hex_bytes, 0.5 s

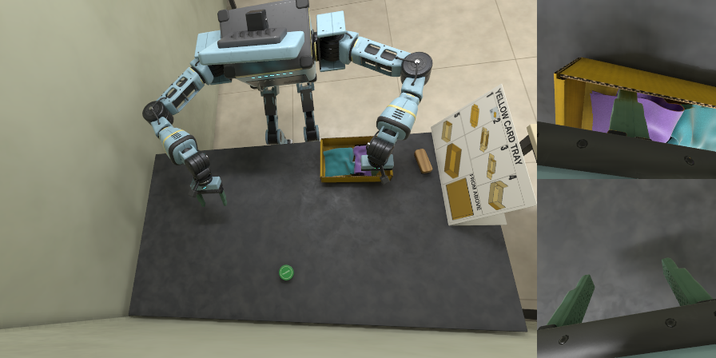R -471 1121 356, 0 88 -48, -100 1 2, 84. L 179 1193 464, 1 100 0, -100 1 7, 0. Base. Camera 2036, -20 91 36, 98 21 0

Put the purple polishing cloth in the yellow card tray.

8008008008008008003B87FE7FD916800800800FFF800800800
